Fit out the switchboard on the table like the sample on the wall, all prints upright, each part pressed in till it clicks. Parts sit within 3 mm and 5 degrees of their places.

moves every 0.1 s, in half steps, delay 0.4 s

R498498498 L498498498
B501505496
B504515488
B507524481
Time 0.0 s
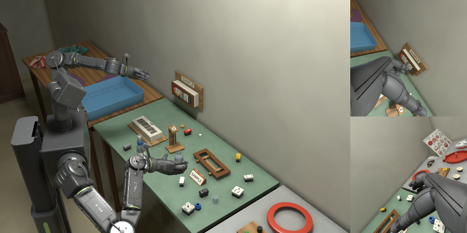C534 R489774562544537582586509450081t513490603i518589604m503590605r489590602l476588586e439783469 L454735684591540492507465407080t513510603i518411604m503411605r489410602l476412586e342710680

R499500510 B507524481
B504515489
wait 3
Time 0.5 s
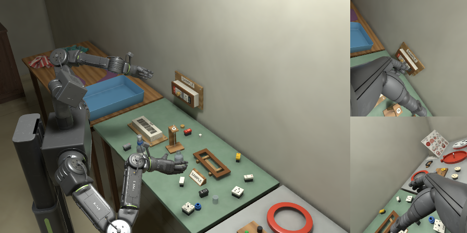C534 R489774564547537580584509446081t513490603i518589604m503590605r489590602l476588586e437783472 L459735687591540489504465406080t513510603i518411604m503411605r489410602l476412586e347710686

hold
hold
hold
hold
hold
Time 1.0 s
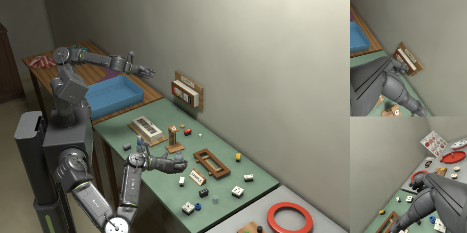C534 R489774564548537579583509445081t513490603i518589604m503590605r489590602l476588586e435783474 L460734687591540488502465406080t513510603i518411604m503411605r489410602l476412586e349710690

hold
hold
hold
R511486489
R526470473
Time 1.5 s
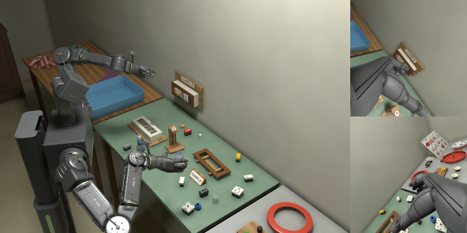C534 R489774565548537579583509445081t513490603i518589604m503590605r489590602l476588586e435783475 L461735689591540487502465406080t513510603i518411604m503411605r489410602l476412586e349710690

R538446452
R542428434
R526416419
R508414413
R486424421
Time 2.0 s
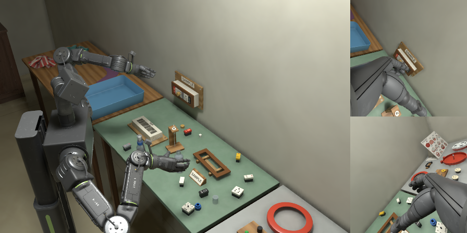C534 R492771563548537579583509445081t513490603i518589604m503590605r489590602l476588586e435781474 L461735689591540487503465406080t513510603i518411604m503411605r489410602l476412586e349710690

R476438436
R474456456
R481472472
R489486487
hold
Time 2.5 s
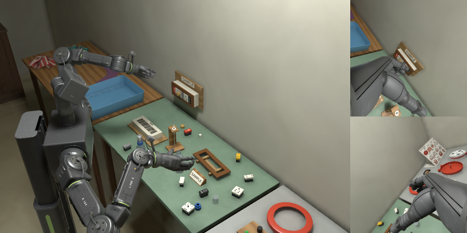C534 R495753545548537579583509445081t513490603i518589604m503590605r489590602l476588586e427768463 L461735689591540487502465406080t513510603i518411604m503411605r489410602l476412586e349710690

hold
hold
hold
hold
R496500498
hold
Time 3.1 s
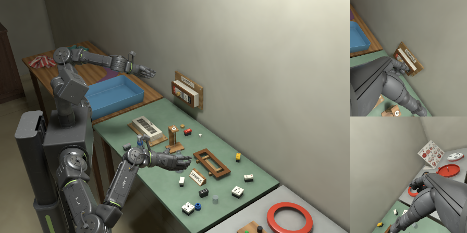C534 R492749541548537579583509445081t513490603i518589604m503590605r489590602l476588586e420762458 L461735689591540487503465406080t513510603i518411604m503411605r489410602l476412586e349710690

R496498498
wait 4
Li501500500r500507501l500501501
Lm501500500r500532497l501517506
Li502500500m502500500r501553476l505544499
Lr502547460l506553476
Lr501524458l504536460
